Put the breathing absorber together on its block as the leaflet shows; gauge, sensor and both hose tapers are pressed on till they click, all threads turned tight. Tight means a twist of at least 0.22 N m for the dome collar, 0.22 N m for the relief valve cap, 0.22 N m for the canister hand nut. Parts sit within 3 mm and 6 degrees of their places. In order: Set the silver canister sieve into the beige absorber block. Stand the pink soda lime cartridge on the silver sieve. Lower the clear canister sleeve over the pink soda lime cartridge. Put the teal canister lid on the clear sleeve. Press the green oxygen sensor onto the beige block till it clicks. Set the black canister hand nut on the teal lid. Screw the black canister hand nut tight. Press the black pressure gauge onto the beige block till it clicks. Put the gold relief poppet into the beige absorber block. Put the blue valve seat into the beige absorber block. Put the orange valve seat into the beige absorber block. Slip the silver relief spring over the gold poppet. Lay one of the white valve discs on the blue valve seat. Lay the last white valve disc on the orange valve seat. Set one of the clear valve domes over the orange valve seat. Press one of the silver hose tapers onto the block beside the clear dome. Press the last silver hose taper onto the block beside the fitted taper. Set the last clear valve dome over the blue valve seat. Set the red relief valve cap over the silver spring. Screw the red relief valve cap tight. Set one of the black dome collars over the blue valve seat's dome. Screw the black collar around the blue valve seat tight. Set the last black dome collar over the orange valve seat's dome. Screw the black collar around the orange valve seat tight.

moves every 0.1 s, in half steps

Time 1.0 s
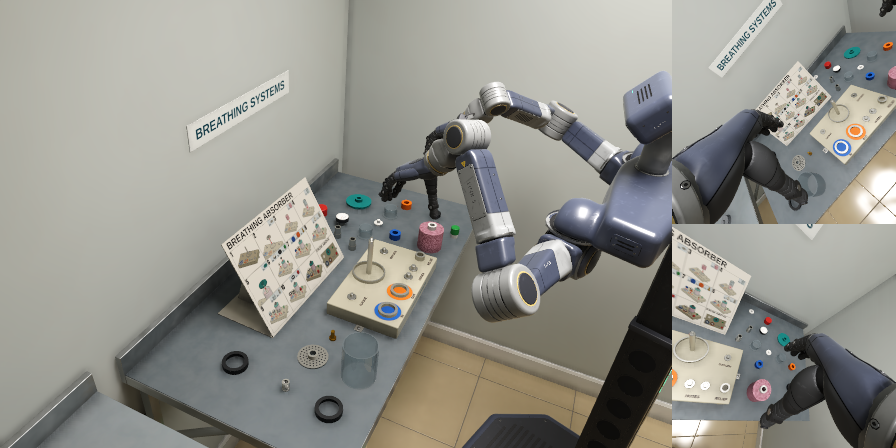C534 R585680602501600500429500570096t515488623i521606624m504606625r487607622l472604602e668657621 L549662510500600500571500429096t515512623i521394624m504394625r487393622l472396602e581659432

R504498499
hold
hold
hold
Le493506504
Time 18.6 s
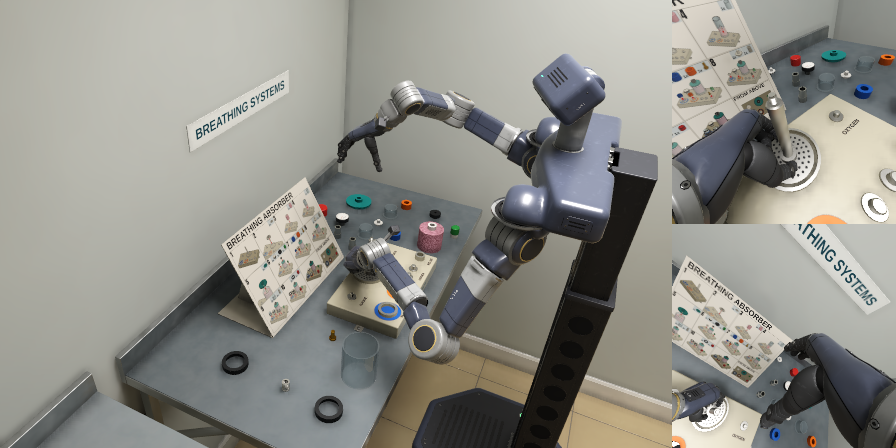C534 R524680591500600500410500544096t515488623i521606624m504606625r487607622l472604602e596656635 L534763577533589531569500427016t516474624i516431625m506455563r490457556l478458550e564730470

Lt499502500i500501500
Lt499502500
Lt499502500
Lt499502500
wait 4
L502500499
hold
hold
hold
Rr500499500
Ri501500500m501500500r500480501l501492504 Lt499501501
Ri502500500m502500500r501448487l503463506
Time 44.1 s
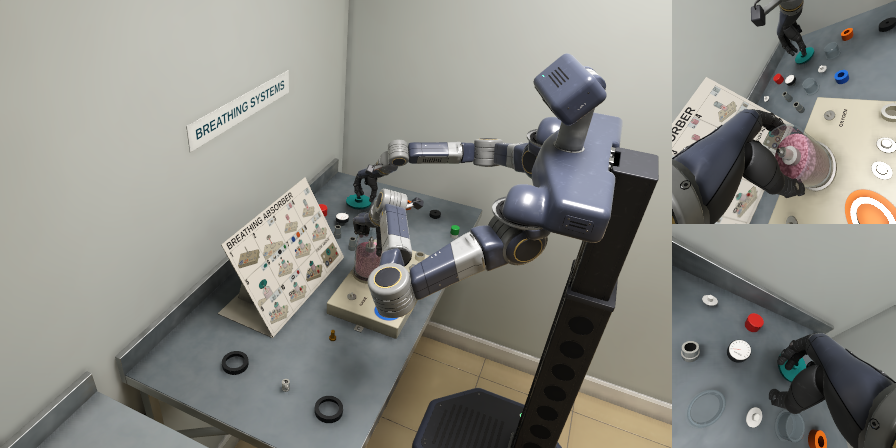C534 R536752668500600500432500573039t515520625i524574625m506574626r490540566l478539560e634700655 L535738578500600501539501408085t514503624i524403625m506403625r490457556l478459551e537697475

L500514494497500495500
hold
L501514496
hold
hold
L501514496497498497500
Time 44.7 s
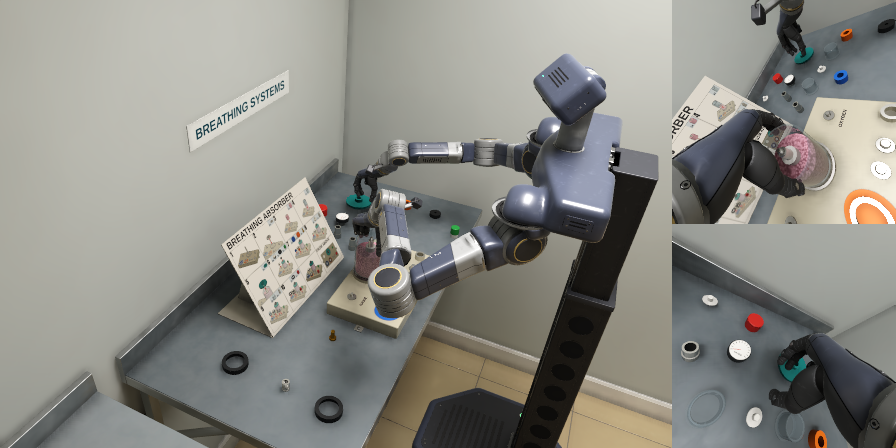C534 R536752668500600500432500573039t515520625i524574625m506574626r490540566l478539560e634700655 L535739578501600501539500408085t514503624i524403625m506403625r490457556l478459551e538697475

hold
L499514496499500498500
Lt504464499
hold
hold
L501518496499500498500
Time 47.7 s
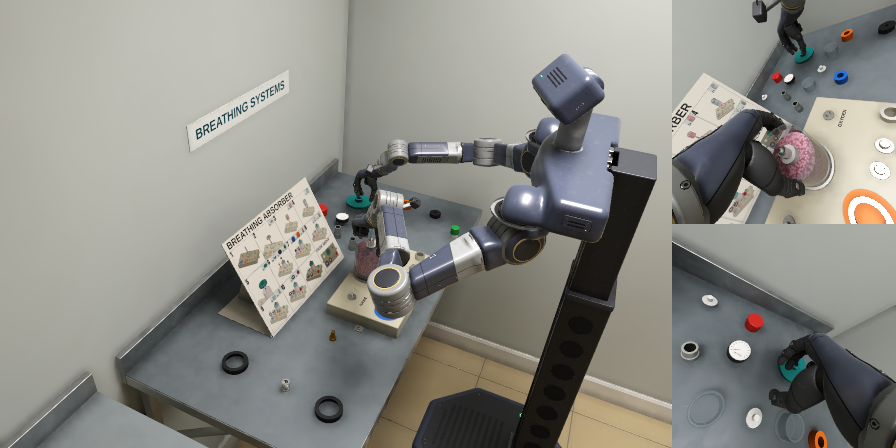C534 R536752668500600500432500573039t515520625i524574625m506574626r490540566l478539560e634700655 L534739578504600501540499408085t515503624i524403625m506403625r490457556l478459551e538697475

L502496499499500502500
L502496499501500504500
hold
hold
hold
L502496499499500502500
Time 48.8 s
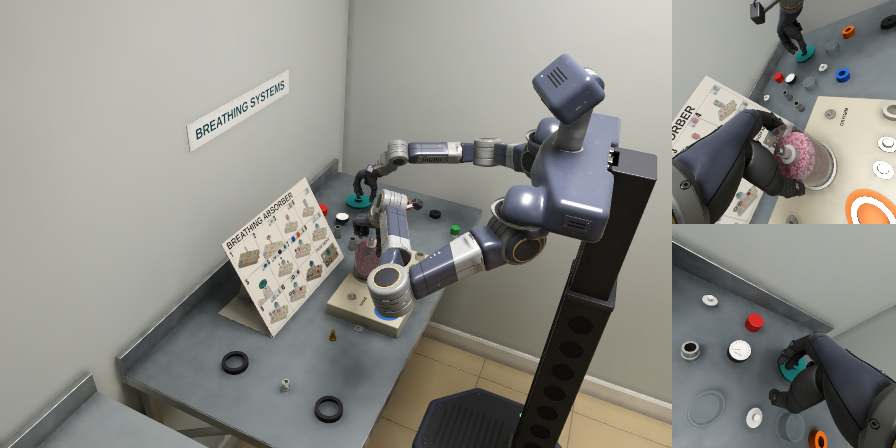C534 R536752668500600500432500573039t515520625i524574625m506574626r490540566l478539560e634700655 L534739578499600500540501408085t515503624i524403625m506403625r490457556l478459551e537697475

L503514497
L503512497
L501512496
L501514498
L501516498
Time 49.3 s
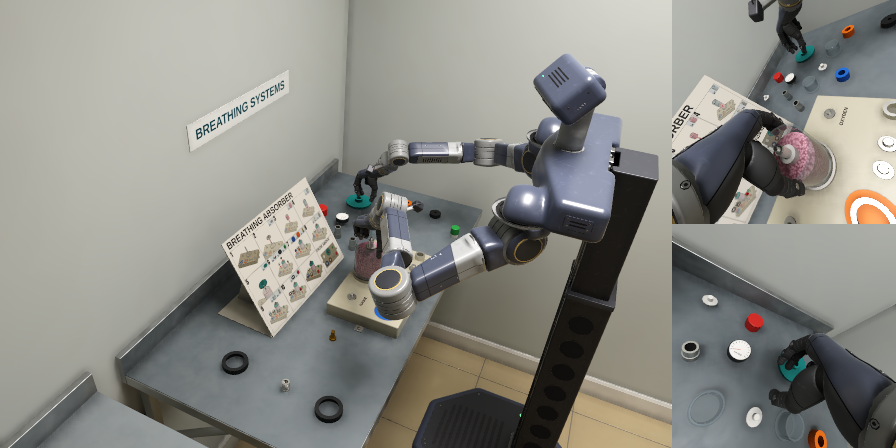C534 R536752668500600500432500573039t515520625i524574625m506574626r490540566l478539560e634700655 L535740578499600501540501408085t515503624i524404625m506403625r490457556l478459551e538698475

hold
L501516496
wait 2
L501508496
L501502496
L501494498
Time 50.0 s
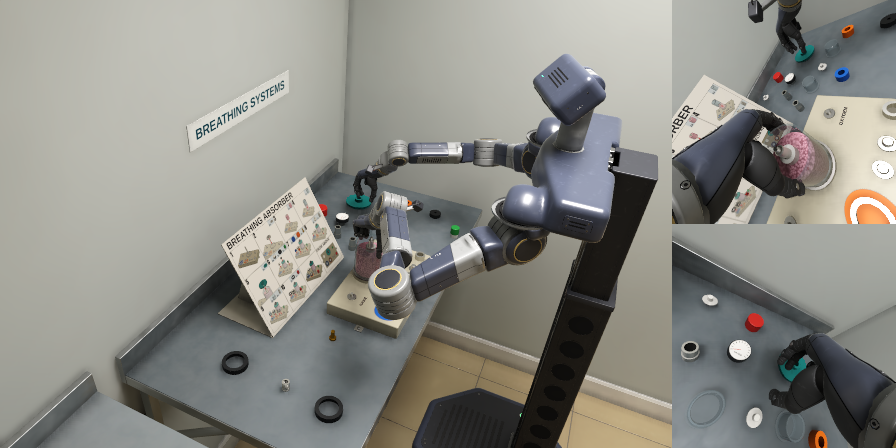C534 R536752668500600500432500573039t515520625i524574625m506574626r490540566l478539560e634701655 L535740578499600501540501408085t515503624i524403625m506403625r490457556l478459551e538698475

L501488498
L503488497
L503490497
hold
hold
hold
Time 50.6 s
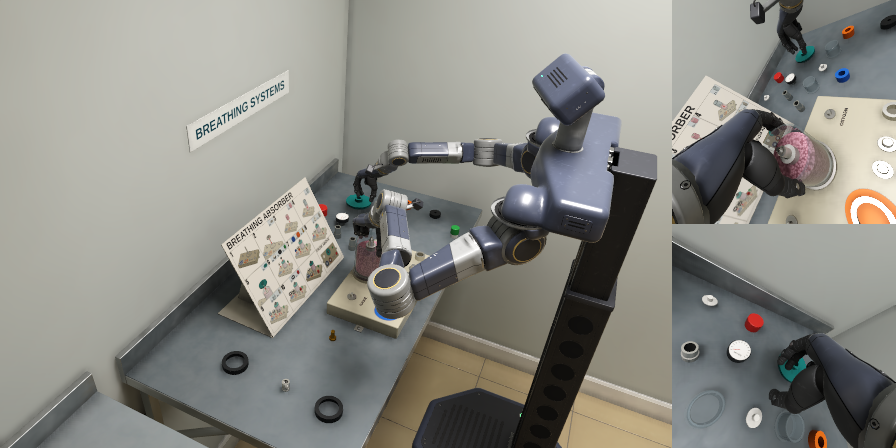C534 R536752668500600500432500573039t515520625i524574625m506574626r490540566l478539560e634700655 L534739578499600500540501408085t515503624i524403625m506403625r490457556l478459551e538697475

L502506499
L502514499499500502500
L502512499
L502510499
L501514498
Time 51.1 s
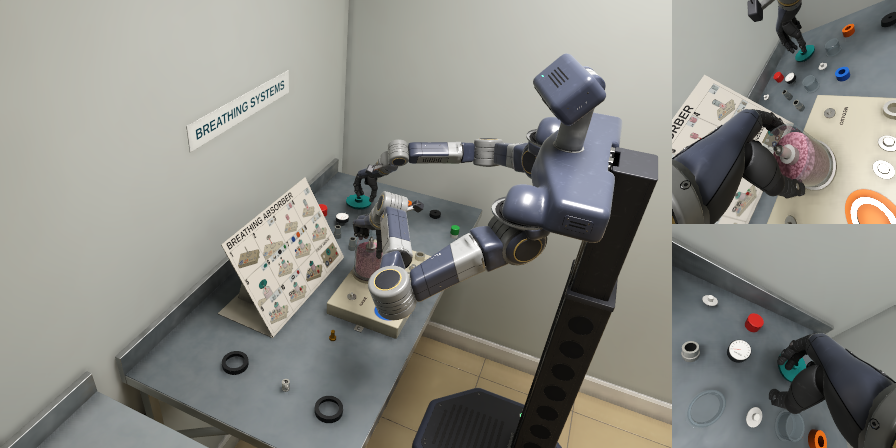C534 R536752668500600500432500573039t515520625i524574625m506574626r490540566l478539560e634700655 L535740578498600501540501408085t515503624i524404625m506404625r490457556l478459551e538698475

L501516498e500500500
hold
hold
L503518497
L503520497
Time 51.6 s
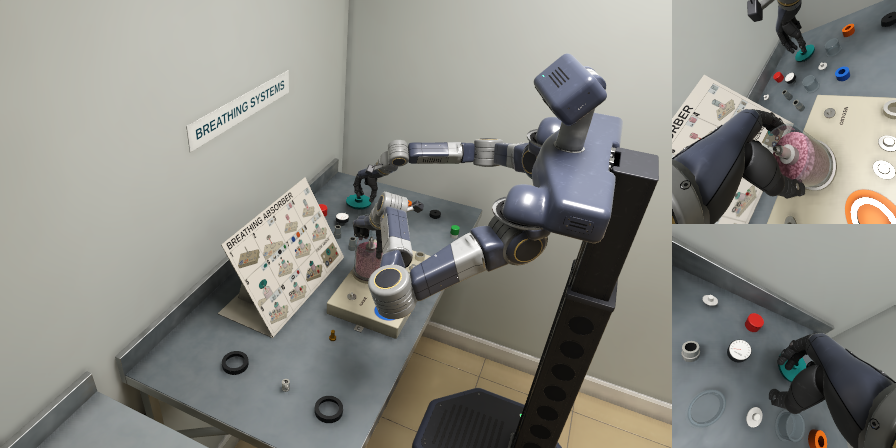C534 R536752668500600500431500573039t515520625i524574625m506574626r490540566l478539560e634700655 L534741578498600501540501408085t515503624i524404625m506404625r490457556l478459551e538698475

L503520497
hold
L501518496
hold
hold
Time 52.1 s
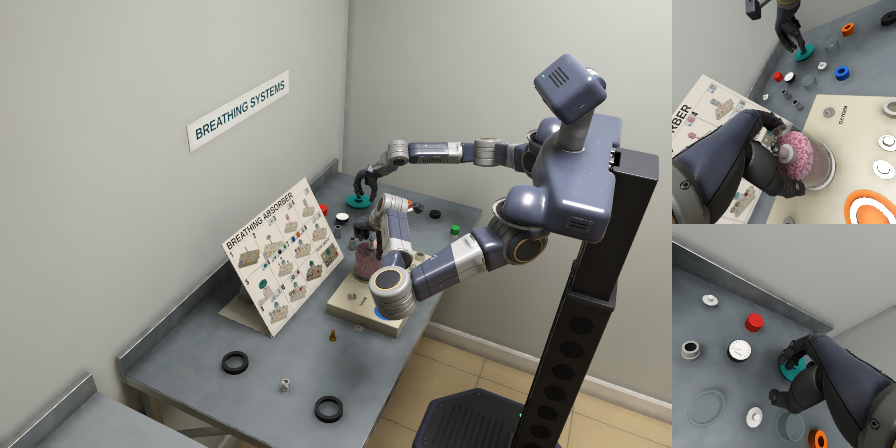C534 R536752668500600500432500573039t515520625i524574625m506574626r490540566l478539560e634700655 L535742578498600501540501408085t515503624i524404625m506404625r490457556l478459551e538698475

hold
L501520496
L501524496
L501524496
L501522496
hold
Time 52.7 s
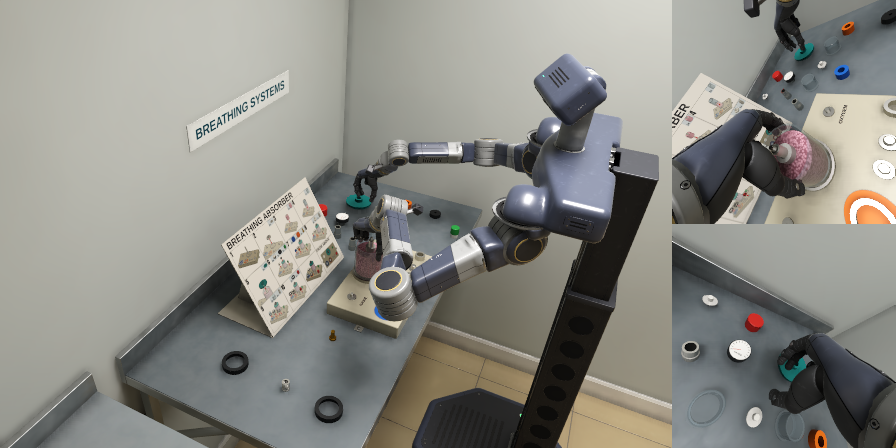C534 R536752668500600500432500573039t515520625i524574625m506574626r490540566l478539560e634700655 L535743578498600501540501408085t515503624i524404625m506404625r490457556l478459551e538699475

L503520495
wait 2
L503510497
L503504497t501471501i499514502m500513500
L503502497t500491501i500505501m500505500
Lt500501500i500499500m500499500
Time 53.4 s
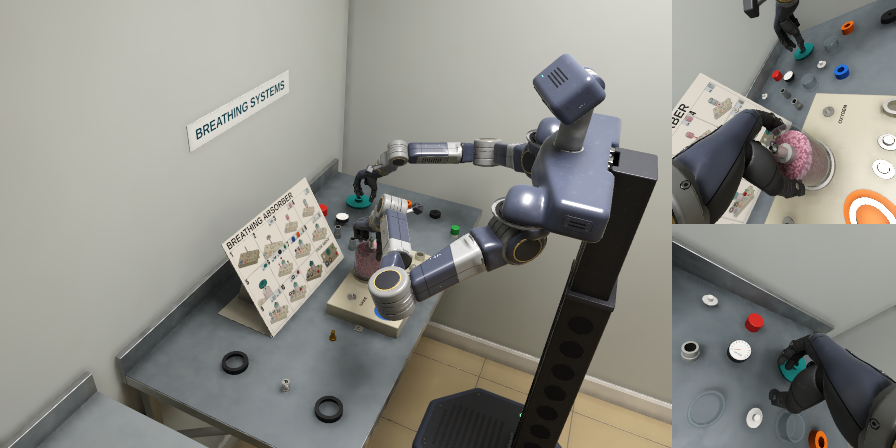C534 R536752668500600500432500573039t515520625i524574625m506574626r490540566l478539560e634701655 L535743578499600500540501408085t515503624i524403625m506403625r490457556l478459551e538699475

Lt500502500i500498500m500498500
Lt500503500i500497500m500497500
Lt500503500i500497500m500496500
Lt500505499i500497500m500495500r500502504l500501504
Lt500503500i500497500m500497500l500501503
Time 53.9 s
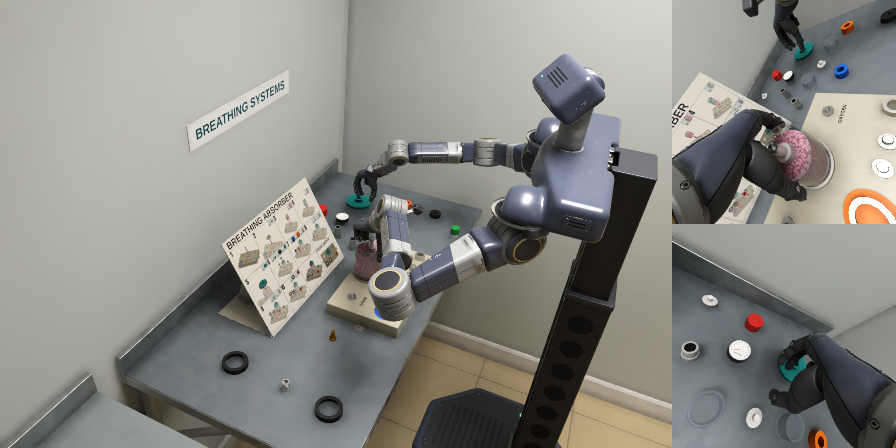C534 R536752668500600500432500573039t515520625i524574625m506574626r490540566l478539560e634700655 L535743578498600500540501408096t514509624i524397625m506398625r490457556l478459551e538699475

Lr500502507l501502506
Lr500500504l500500503
Lt501499500i499502500r500500502l500500503
Lr500500502l500500502
Li499502500
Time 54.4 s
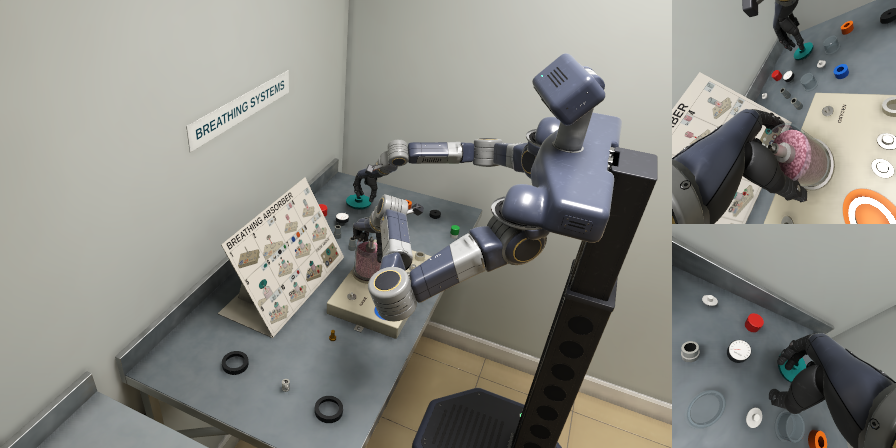C534 R536752668500600500432500573039t515520625i524574625m506574626r490540566l478539560e634700655 L535743578499600500540501408096t515509624i523396624m506396625r490459563l478460558e538699475

Li500501501r500500502
Lr500500502l501500501
R501500502 L501496498
R500508516 L501486496
R497516536e494496500 L501470496r500501501l500501501
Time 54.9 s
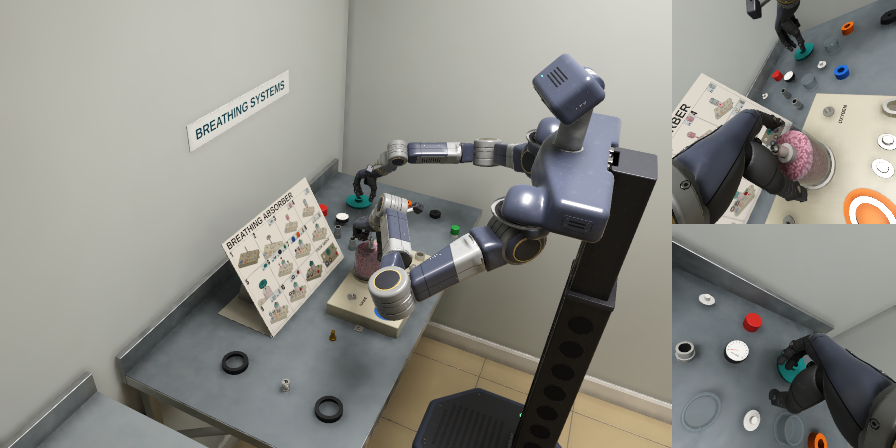C534 R536753670500600500432500573039t515520625i524574625m506574626r490540566l478539560e634701655 L535741577499600500540501408096t515510623i524396625m506396625r490459566l479460559e538698475

R494528563e484496498 L499454496i500502501
R490538586e479500493 L494448490500502500500t500492501i500504501m500504500
R490542595 L470468465500504500500t500484501i500511500m500512500
R491540591 L444498436500506500500i500511500m500512500e520494437
R492532570 L432518418501508498500t500488500i500509499m500512500
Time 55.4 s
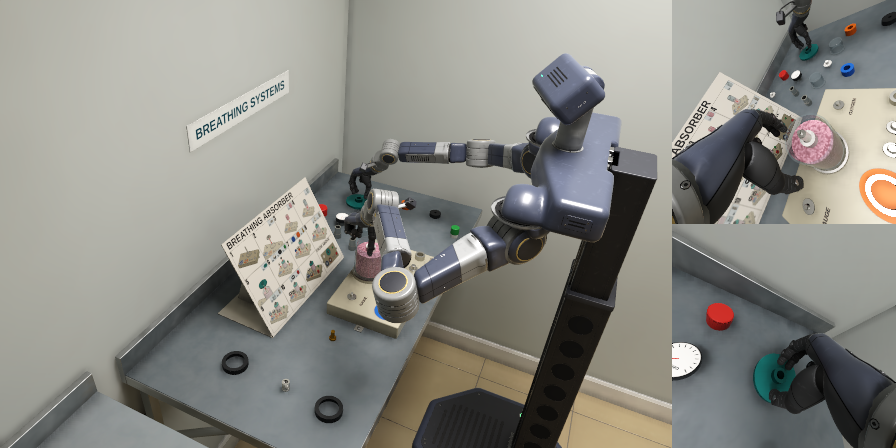C534 R533763691501600499431501573039t515520625i524573625m506574626r490540566l478539560e628700653 L528734570498600500538500407074t515496625i523407626m506406625r490460566l479461560e539694468

R494518546 L433526415501508498500t500487500i500510500m500512500
R499508520 L444530411500506500500t500486500i500511500m500512500
R502502507 L456532408500506500500t500487500i500512500m500512500e545514439
L465532402500508500500t500490500i500511500m500512500e548510442
L472530400500508500500t500491500i500512500m500512500
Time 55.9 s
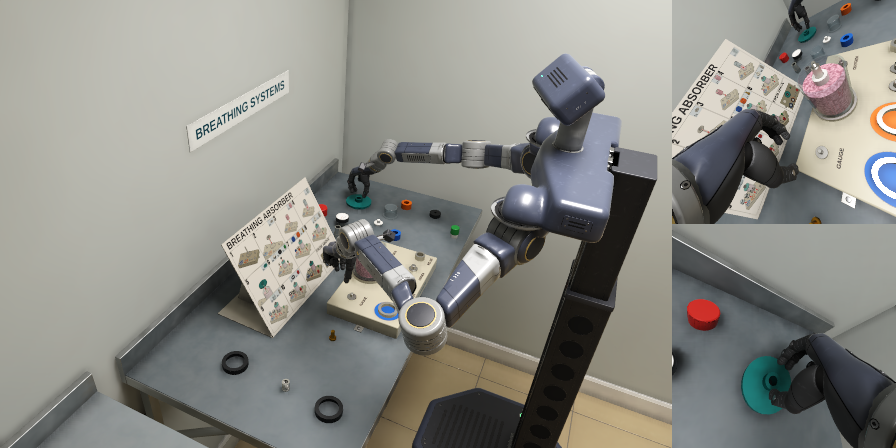C534 R532766698500600500431500573039t515520625i524573625m506574626r490540566l478539560e624701652 L513743543500600500531501405036t515477625i523425626m506427625r490460566l479461560e551698449

R503498497 L479532397500508500500t500492500i500512500m500511500
L485532399498508499500t500494498i500505499m500504499r500500499l500499499
L490528402498508499500t500499500i500503500m500503500r500499500l500499500e550514466
L493524409498508499500t500493498i500504499m500504499r500500499l500500499e545506468
L497520431t501482495i499511498m500510497r500500497l501500498e532504479
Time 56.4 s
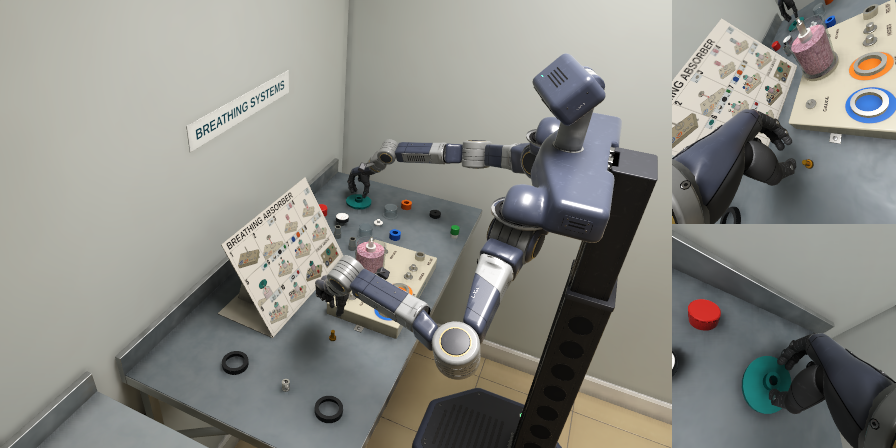C534 R532766697500600500431500573039t515520625i524573625m506574626r490540566l478539560e624701652 L509751517500600500524500403017t515468623i523436625m506436625r490460566l478461559e567703438

L499512456500504500500t500497500i500502500m500502500r499500500l501500500
L499504479500502500500t501491498i499505499m500505499r500500499l501500499
L500500492t499511503i501495501m500495502r500500502l500500502
Ll500500501
hold
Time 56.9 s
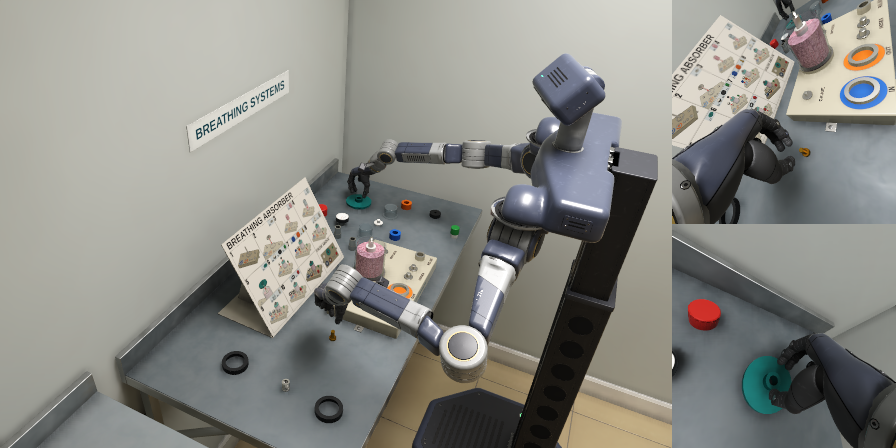C534 R532766697500600500431500573039t515520625i524573625m506574626r490540566l478539560e624701652 L509752513500600500523500403014t515466624i524437625m506437625r490460566l479461559e570703436

hold
hold
hold
L501500502
hold
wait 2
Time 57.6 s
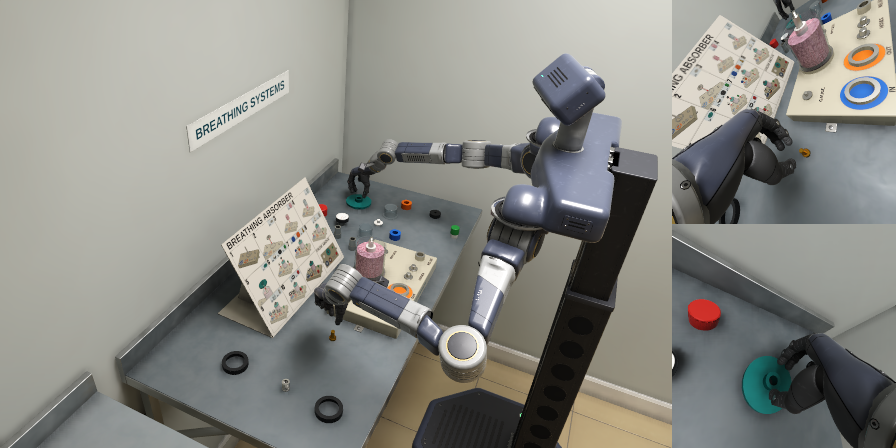C534 R532766697500600500431500573039t515520625i524573625m506574626r490540566l478539560e624701652 L509752513500600500523500403020t515470624i524436625m506436625r490460566l479461559e570703436

R502510499
R502524499t500505500i500496500m500495500
R503528497t500506500i500495500
R502524499i500495500m500494500
Rt500505500i500495500m500494500
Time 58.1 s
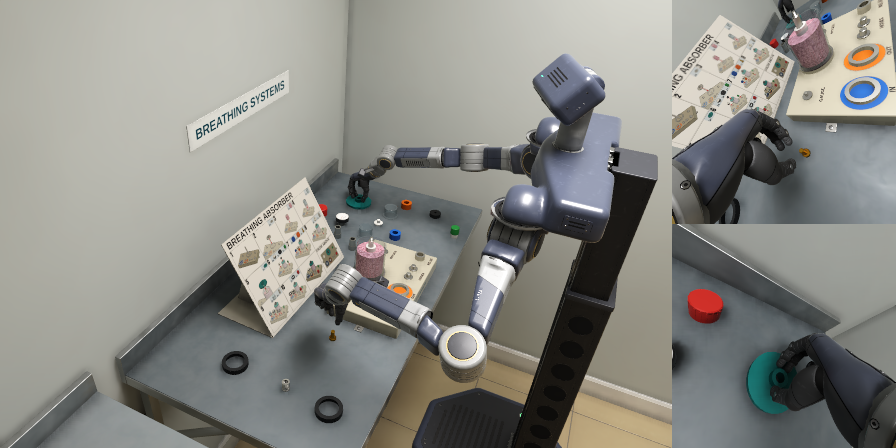C534 R532772697500600500431500573028t515525625i524568625m506568626r490540566l478539560e622703650 L509752513500600500523500403020t515470624i524436625m506436625r490460566l479461559e570703436

R502504499t500505500i500495500m500494500
Ri500495500m500494500
Rt500501500i500499500m500499500
Rt500508498i499497499m500496498r500500499l501500499
Rt501516496i499494498m500494497r500500497l501500497
Rt501520494i499491497m500491496
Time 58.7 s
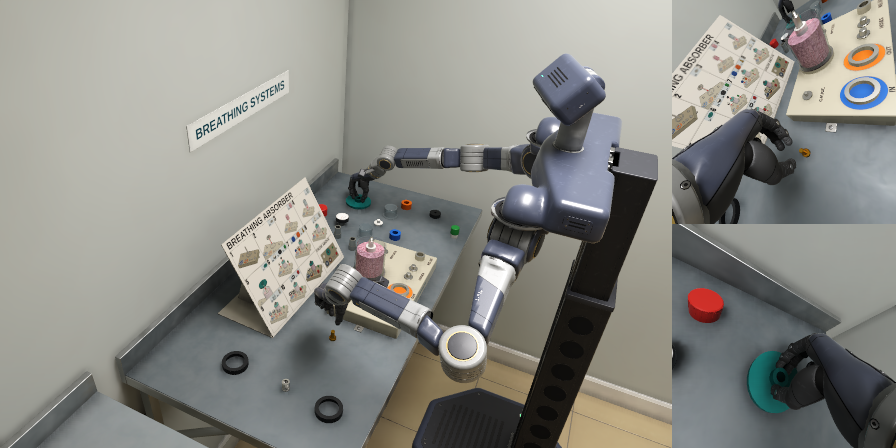C534 R532772697500600500431500573022t515527625i524565625m506564626r490540565l479539559e622703650 L509752513500600500523500403020t515470624i524436625m506436625r490460566l479461559e570703436

Rr500500497l501500497
R502496499t502519494i498490497m500490496r500500497l501500498
R503484495500498500500r500500497l500500498
R502470486500496500500r500500497l500500498
R502456459500492500500e529488516
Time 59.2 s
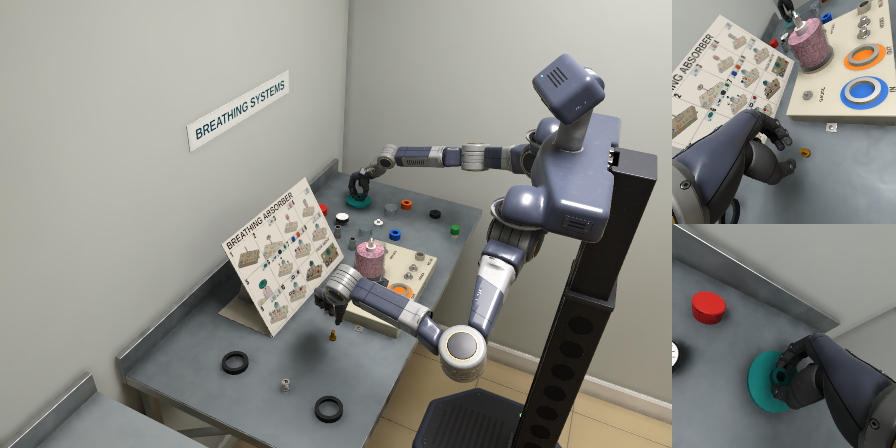C534 R532769696501600500430501572021t516528624i523565625m507564625r490540560l479540555e624702651 L509752513500600500523500403020t515470624i524436625m506436625r490460566l479461559e570703436

R503450433500486500500r500501497l500501498e539490518
R506450413500480500500e539492518
R505450402500478500500t501519494l500501498e531494514 L502498499
R504452398500480500500r499501498l500501498e522494510
R502454395498480499500e513494505
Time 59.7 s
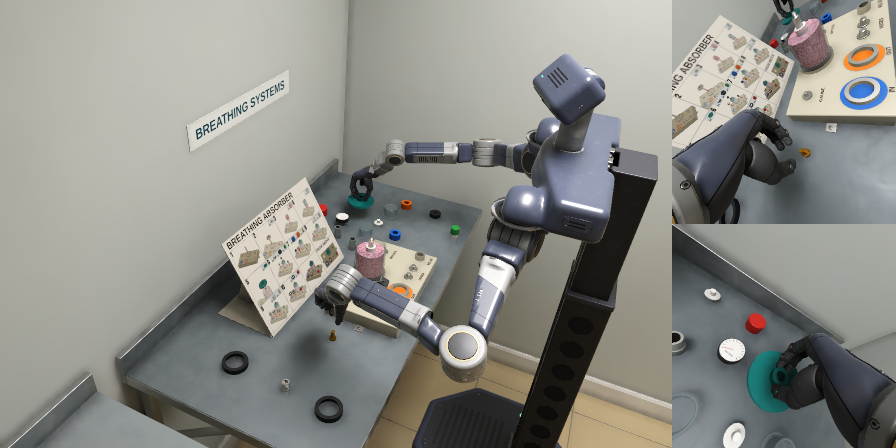C534 R533756673500600501419500559021t516528624i523565625m507564625r490541557l479541552e634701655 L509752513500600500523500403020t515470624i524436625m506436625r490460566l479461559e570703436

R504456396498478499500e505494503
R504456396498478499500r500502499e499490504
R504454398500478500500e493490502
R504454398500478500500e485488500
R504454398498478499500e479482501
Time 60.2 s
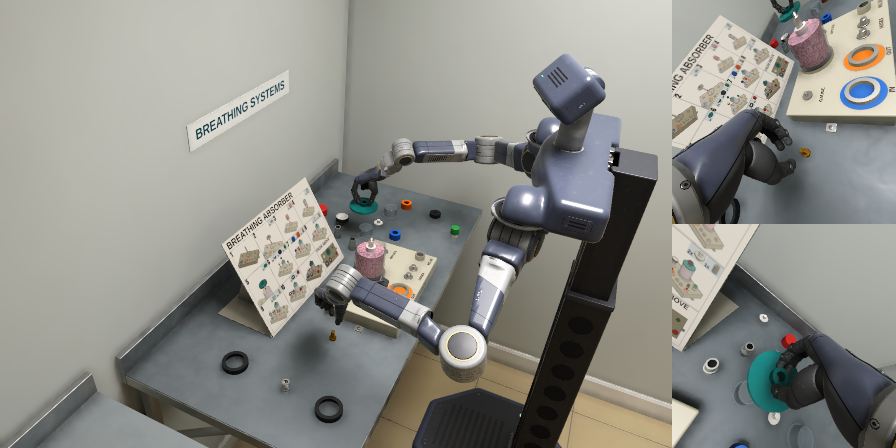C534 R533744645500600501409499542021t516528624i523565625m507564625r490543556l478541551e634698656 L509752513500600500523500403020t515470624i524436625m506436625r490460566l479461559e570703436

R502456397498478499500e471480499
R502456397498478499500
R504454398500480500500
R506454398500480500500
R506456398500478500500e454476488
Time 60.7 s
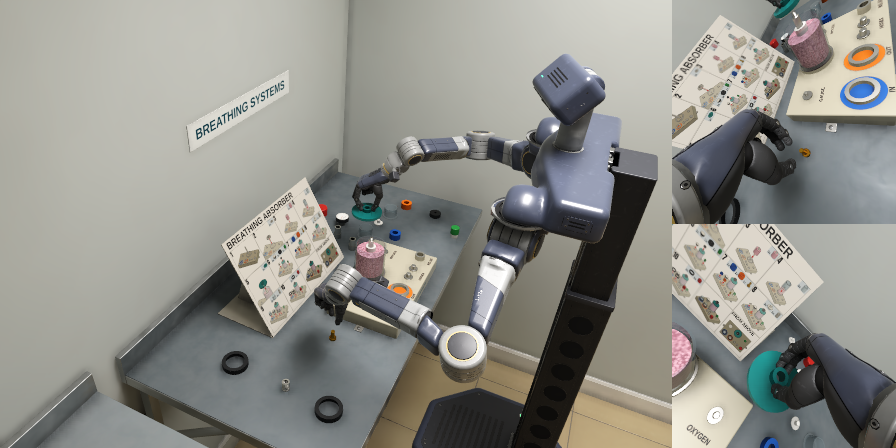C534 R534732617500600501403500523021t516528624i523565625m507564625r490543556l478541551e625694655 L509752513500600500523500403020t515470624i524436625m506436625r490460566l479461559e570703436

R503456400498478499500e450472485
R503456400498480499500e444474477
R504458398500480500500e441474472
R506462398500478500500
R506478406500480500500
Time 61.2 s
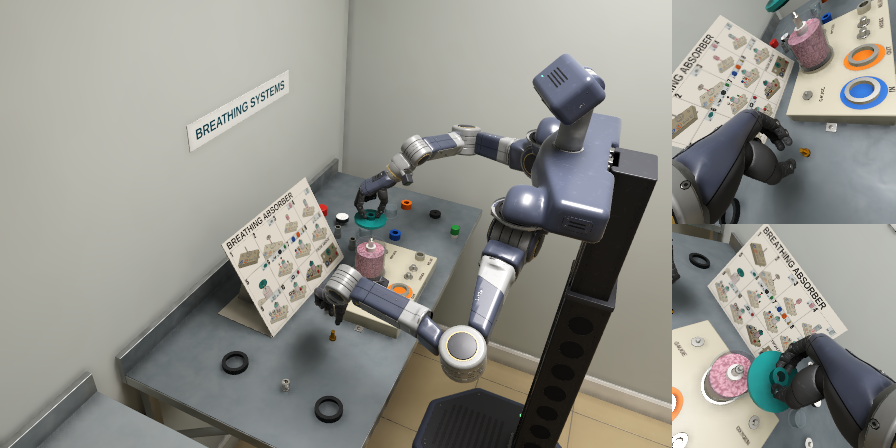C534 R534721589500600500400500503021t516528624i523565625m507564625r490543556l478541551e610687649 L509752513500600500523500403020t515470624i524436625m506436625r490460566l479461559e570703436

R504496420500484500500
R504514452498490499500
R503526482498494499500
R502520499e502504501
Re501498502
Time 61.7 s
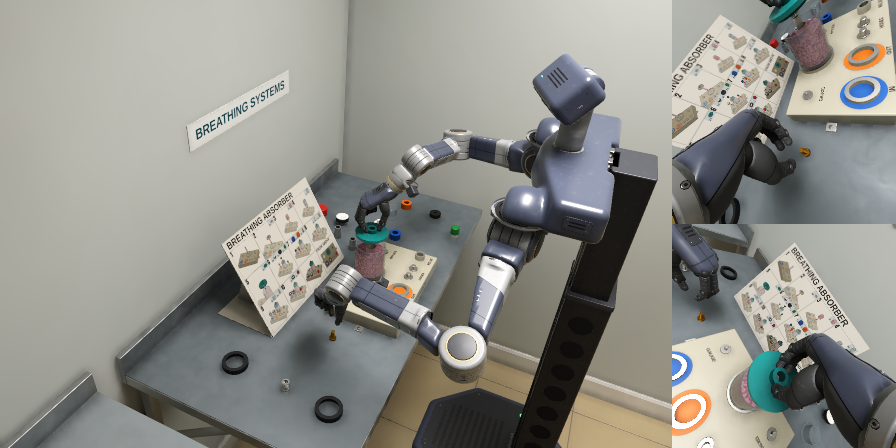C534 R534725578501600500400501494021t516528624i523565625m507564625r490543556l478541551e605688644 L509752513500600500523500403020t515470624i524436625m506436625r490460566l479461559e570703436

hold
hold
hold
R504504501
R503512503
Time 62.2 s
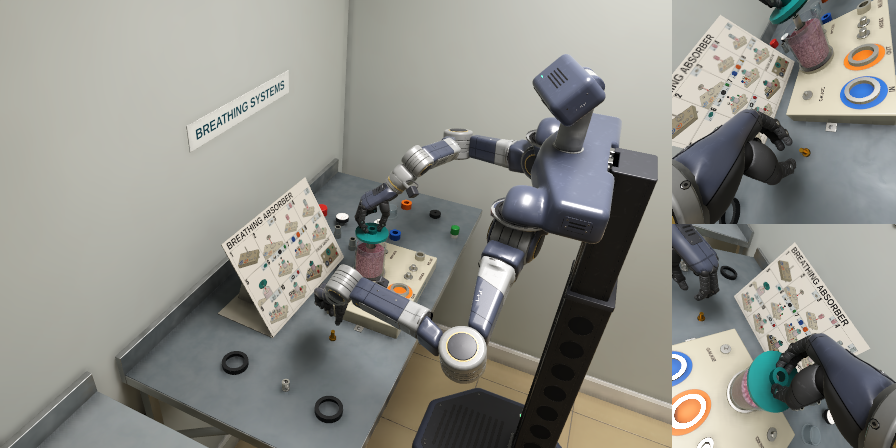C534 R535725578501600500400501494021t516528624i523565625m507564625r490543556l478541551e605688644 L509752513500600500523500403020t515470624i524436625m506436625r490460566l479461559e570703436

R503514503
R503514503
R502514501
R502514501
R504516501
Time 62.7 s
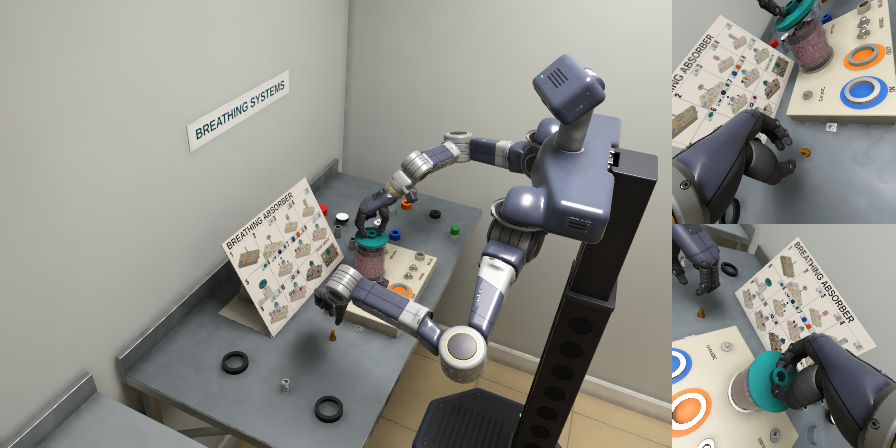C534 R534729578501600500400501494021t516528624i523565625m507564625r490543556l478541551e606691644 L509752513500600500523500403020t515470624i524436625m506436625r490460566l479461559e570703436

R504516501
R504514501
R502512501
R502512501
R502510501
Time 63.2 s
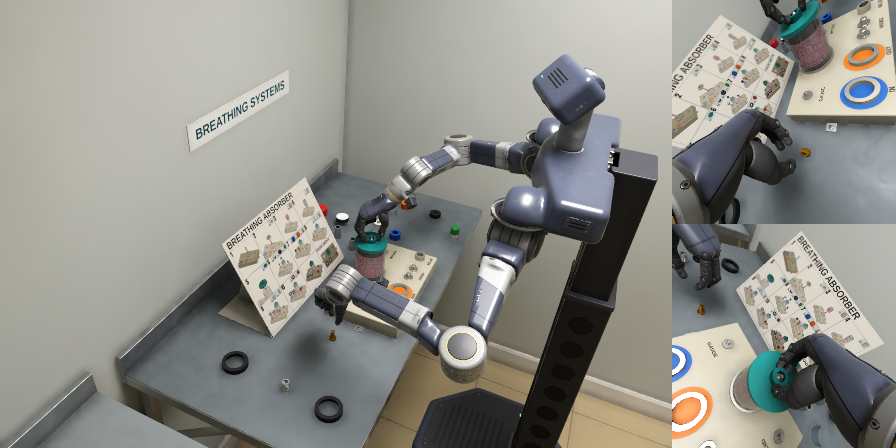C534 R535733578501600500400501494021t516528624i523565625m507564625r490543556l478541551e606693644 L509752513500600500523500403020t515470624i524436625m506436625r490460566l479461559e570703436

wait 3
R504500501t500510498i500495499m499495499
Rt500501500i500500501m500499500
Rt500498500i500502500m500502500
Rt500498500i499503500m501503500
Rt500497499i500504499m500504499
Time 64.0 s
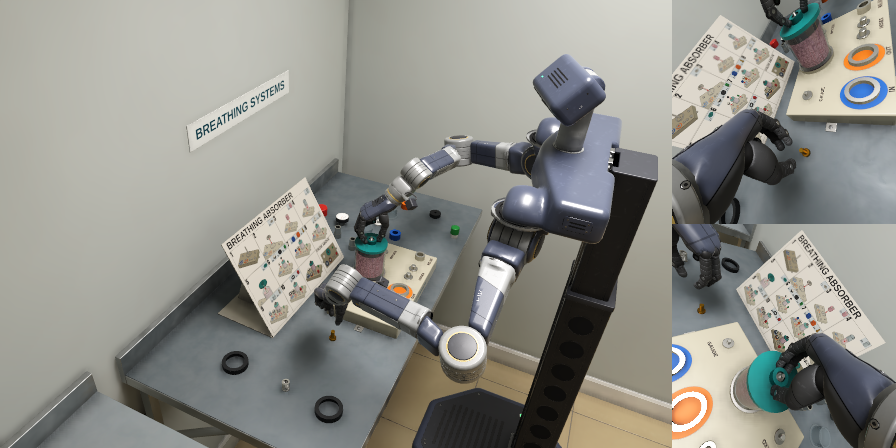C534 R535734578500600500400500494025t515526625i524567626m506565625r490543556l478541551e607694644 L509752513500600500523500403020t515470624i524436625m506436625r490460566l479461559e570703436

Rt500495500i500506500m500508500r500499502l500499502
Rt500495500i500507500m500508500r500496503l500499504
Ri500506500m500505500r500499505l500499503
Rt500499500i500505500r500499503l501499505
Rr500501505l501499504
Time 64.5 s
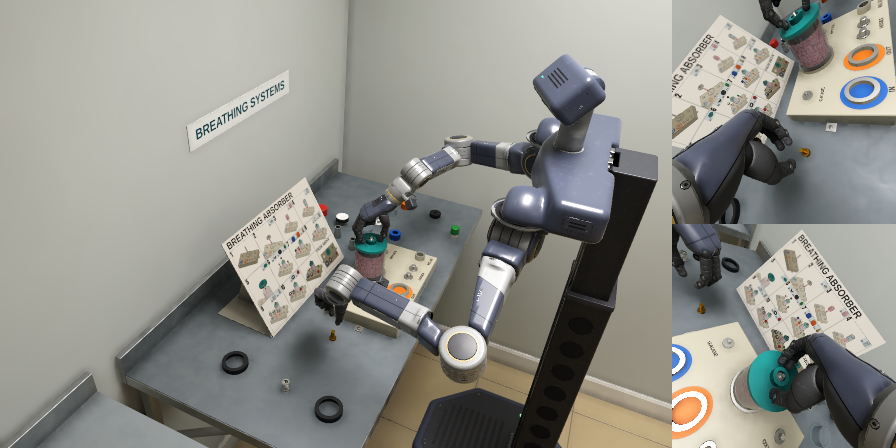C534 R535735578500600500400500494038t515521624i523575625m506573625r490541560l478540555e607694644 L509752513500600500523500403020t515470624i524436625m506436625r490460566l479461559e570703436

Rl501499504
Ri500499500m500499500r500499505
Rt500505499r500499503
Rt501512498i500495500m500496499r500500499l500500498
Rt501518496i499492499m500493498r500500497
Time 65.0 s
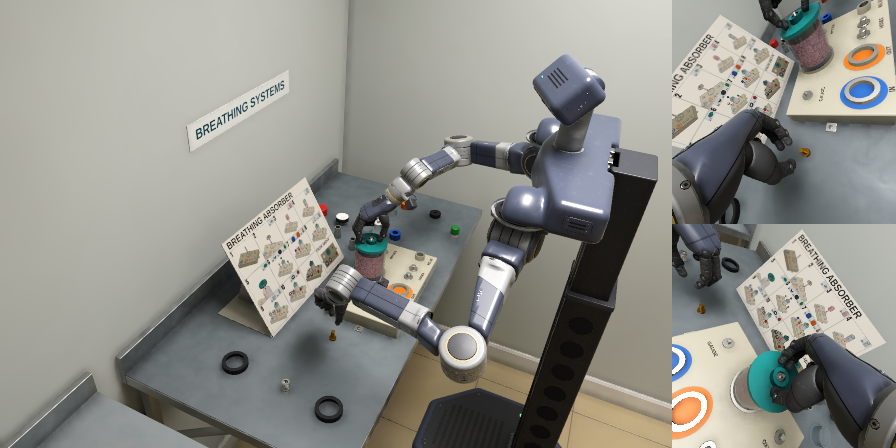C534 R535735578500600500400500494032t515525624i523574625m506572625r490540565l479539559e607694644 L509752513500600500523500403020t515470624i524436625m506436625r490460566l479461559e570703436

R504490501t500496501i500498501m500501501r500500501l500500501
R502472501t499492501i501501500r500500502e495480503
R513462512499492502500t499489501
R541466533500482500500t500495500i500501500
R566486554500472500500i500502500m500502500
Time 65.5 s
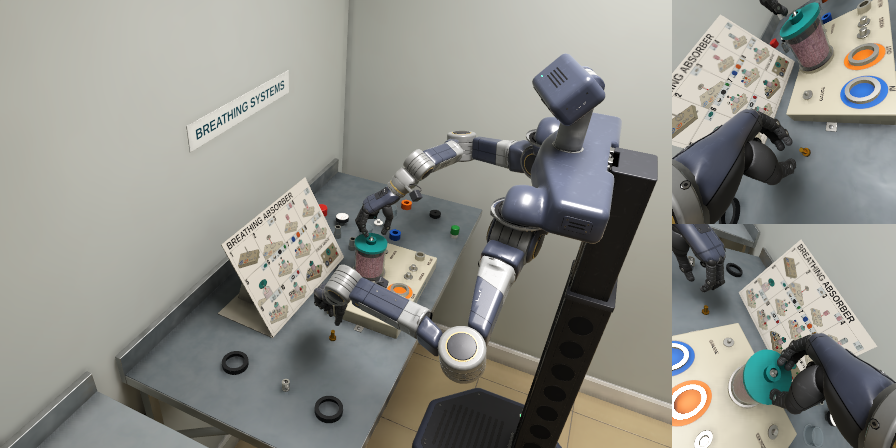C534 R537729579500600500401500490037t515520624i524572625m506572626r490540566l479539560e611691648 L508752513500600500523500403020t515470624i524436625m506436625r490460566l479461559e570703436

R582510567500468500500e609516557
R585528570500466500500e624522549
R583536569500464500500e631524536
R582540567500464500500e631522521
R584540567500464500500e628516508
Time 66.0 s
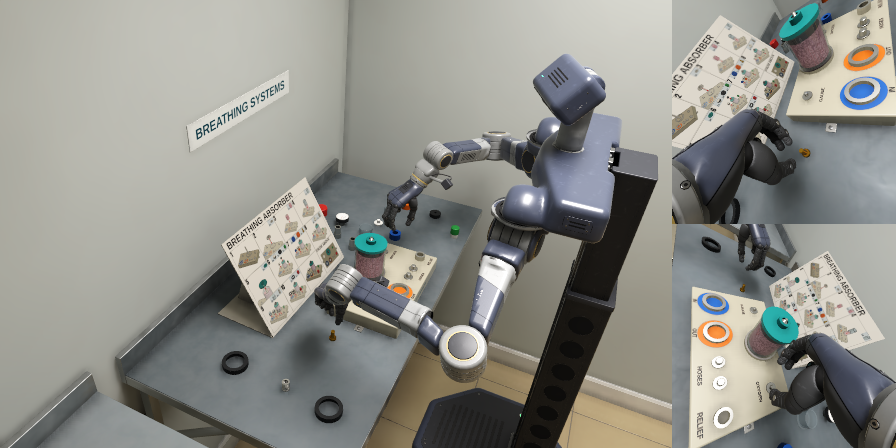C534 R560736599500600500410500457039t515520624i524574625m507574626r490540566l479539560e644697659 L509752513500600500523500403020t515470624i524436625m506436625r490460566l479461559e570703436

R583538569500464500500
R583540569500464500500
R581540569501464498500
R581540569501464498500
R581540571500462500500
